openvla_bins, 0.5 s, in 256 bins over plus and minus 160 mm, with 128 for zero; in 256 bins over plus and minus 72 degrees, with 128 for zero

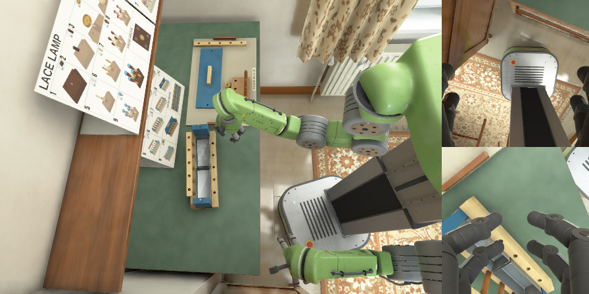R 36 -56 1139, 7 34 94, 83 51 -24, 26, tips 18 -21 147, 18 21 147, -18 21 147, -18 -22 147. L 239 378 946, 8 33 94, -27 -90 34, 126, tips 18 74 147, 18 -74 147, -18 -74 147, -18 74 147. Base. Camera 1213, -8 -33 -94

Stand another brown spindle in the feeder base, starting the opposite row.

165 50 170 129 135 146 53 128 128 128 128 128 128 128 128 128 128 128 128 128 128 129 128 128 128 255 128 128 128 128 128 128 128 128 128 128 128 128 128 128 128
